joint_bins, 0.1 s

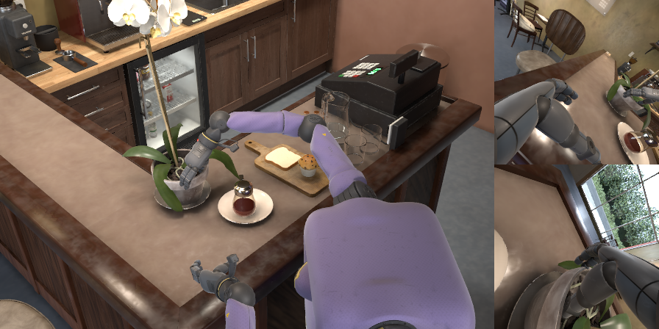R joints -44 107 53 82 118 -59 -59, 520 -496 128, 26 -22 -94, 59 80 -2, 72, tips 11 2 107, 26 89 106, 7 89 106. L joints 87 27 -81 117 50 -42 134, 434 -92 143, -18 -93 -33, -95 9 29, 83, tips 17 11 104, 26 -92 106, 7 -92 106. Torso joints 430. Camera 334 962 1237, 1 -81 -59, -100 1 -2

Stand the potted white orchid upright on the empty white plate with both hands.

132 123 128 131 124 125 129 147 128 135 128 128 123 128 128 125 128 128 128 128 128 128 128 128 255 128 128 128 128 128 128 128 128 128 128
